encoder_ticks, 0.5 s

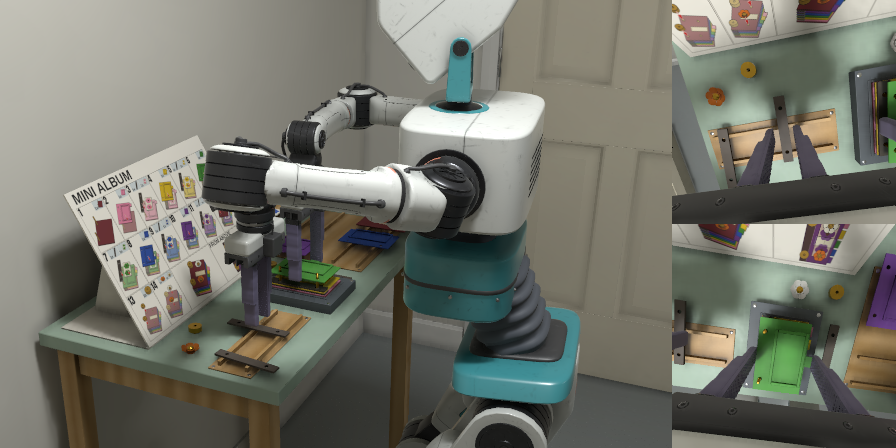R joints 88 19 -88 111 89 -92 97, 358 -22 49, 0 -1 -100, -8 -100 1, 87. L joints 109 43 -116 121 -84 72 -113, 379 169 30, 0 0 -100, -12 -99 0, 30. Torso joints 295. Base. Camera -188 1409 728, 30 -88 -36, -95 -32 0
3053,2259,1043,3311,3058,1001,3153,87,3291,2532,728,3420,1092,2869,766,30,295,0,0,2048

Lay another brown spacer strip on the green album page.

3035,2259,1027,3310,3034,1016,3152,83,3266,2527,716,3417,1061,2851,774,30,295,0,0,2048
